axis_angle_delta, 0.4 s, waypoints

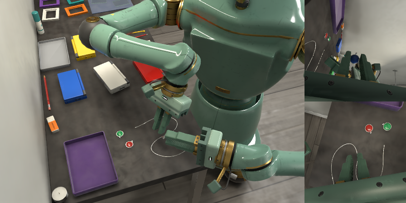R 560 -85 837, 39 -10 -92, -26 -97 0, 11. L 617 -24 897, 12 -99 -4, 10 -3 99, 21. Camera 1016 137 1515, -59 -31 -75, -46 89 -1

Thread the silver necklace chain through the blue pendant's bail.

right position: 0.5 -0.2 -3.2; gripper: 0.9
left position: 0.0 0.0 0.0; gripper: 1.7
